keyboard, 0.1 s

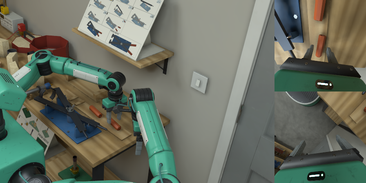R 65 872 1022, -1 100 0, -7 0 100, 110. L -39 961 1282, 0 100 1, 80 0 60, 46. Base. Camera 1830, 4 53 85, 100 -8 0

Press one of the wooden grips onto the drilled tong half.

L> f6
